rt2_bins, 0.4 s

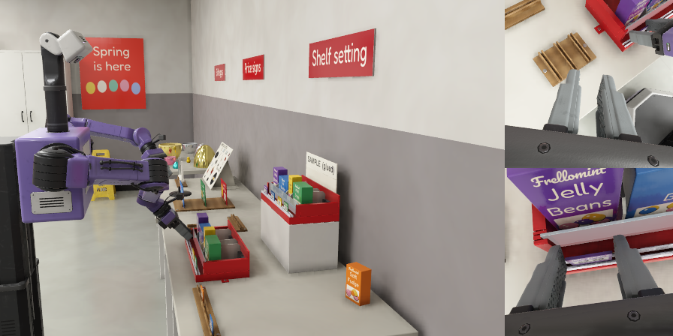R 459 180 58, 67 0 -74, 0 -100 0, 49. L 402 432 249, 49 -50 -71, -71 -70 0, 20. Base. Camera 293 -1560 628, 23 96 -18, 97 -24 0

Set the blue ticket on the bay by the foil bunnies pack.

0 117 112 158 128 128 128 121 128 128 128 128 128 128 200 128 128 128
